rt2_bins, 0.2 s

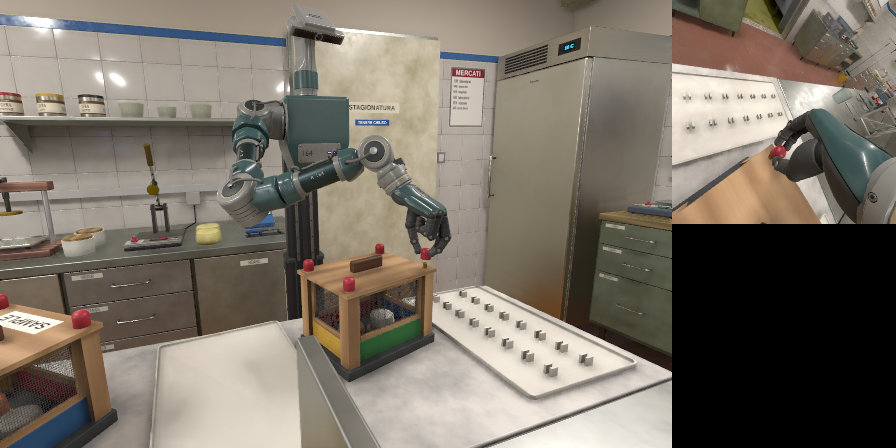R 553 115 210, 0 0 -100, 71 71 0, 14, tips 16 31 124, 24 60 126, 6 61 125, -10 43 56, -22 42 51. Base. Camera 1166 -285 406, -93 31 -19, 32 95 -2

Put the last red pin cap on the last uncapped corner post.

0 128 127 128 128 128 128 255 128 128 128 128 128 128 128 128 128 128 128 128 128 128 128 128 128 128
